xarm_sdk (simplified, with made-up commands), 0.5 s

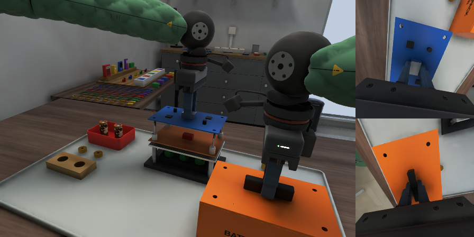R 696 -307 137, 0 0 -100, 100 1 0, 16. L 884 -93 170, 0 0 -100, -100 0 0, 23. Camera 333 -270 389, 86 33 -38, 38 -93 5
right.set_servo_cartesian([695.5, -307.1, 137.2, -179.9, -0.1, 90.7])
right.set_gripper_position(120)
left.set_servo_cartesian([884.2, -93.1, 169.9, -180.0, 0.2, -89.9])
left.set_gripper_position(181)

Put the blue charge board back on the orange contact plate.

right.set_servo_cartesian([695.4, -307.0, 137.1, -179.8, -0.1, 90.7])
right.set_gripper_position(59)
left.set_servo_cartesian([885.3, -94.2, 161.9, -180.0, 0.2, -89.9])
left.set_gripper_position(130)
